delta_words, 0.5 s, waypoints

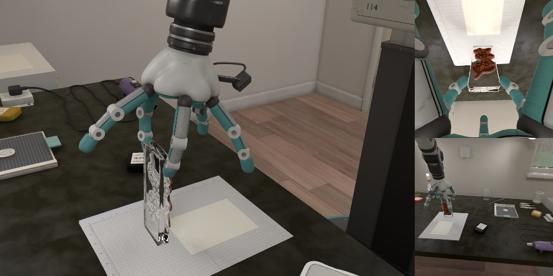R -57 276 506, -22 96 -14, -39 -22 -89, 158, tips 0 -118 127, 109 -36 131, 22 29 149, -67 92 131, -34 -12 148. Camera 428, 0 44 90, 100 0 0

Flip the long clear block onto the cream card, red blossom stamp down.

R right 8 down 6 away 3 tipaway 0t500500500i502499498m496497499r499502498l505503499
